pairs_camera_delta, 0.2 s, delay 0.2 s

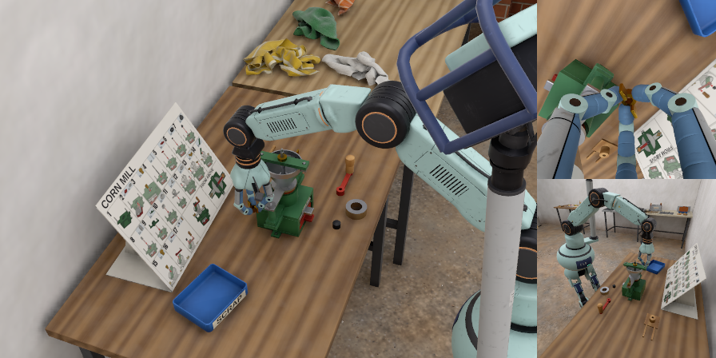R -37 67 1594, 7 73 68, -96 -13 24, 11, tips 0 -11 147, 13 8 147, -12 7 147. Base. Camera 2075, -6 -74 -67

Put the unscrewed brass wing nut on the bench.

position x=-48 y=+53 z=+51 rotation rx=+3.1 ry=+34.6 rz=+32.5 grip=-11 thumb thumb_x=+0 thumb_y=+13 thumb_z=-7 index index_x=-16 index_y=-10 index_z=-9 middle middle_x=+18 middle_y=-10 middle_z=-11 | base forward=+0 left=+0 turn_left=+0.0
